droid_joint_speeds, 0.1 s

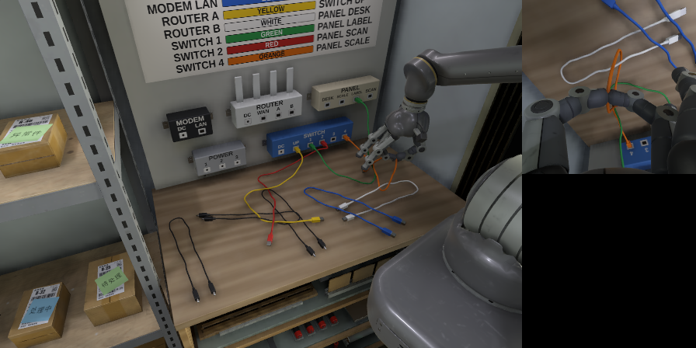R joints 96 72 78 110 -100 82 -68, 459 -344 151, 8 1 -100, 58 81 5, 0, tips 0 -13 158, 30 95 176, 0 7 160, -30 99 175. Torso joints 884. Base. Camera 2 438 711, 68 -44 -59, -56 -82 -4

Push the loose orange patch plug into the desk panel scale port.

[0.01, -0.08, 0.03, 0.06, 0.00, 0.05, 0.21, 1.00, 0.000, 0.000, 0.000, 0.000, 0.000, 0.000, 0.000, 0.000, 0.000, 0.000, -0.017, 0.005, 0.001, 0.000, 0.000, 0.00]
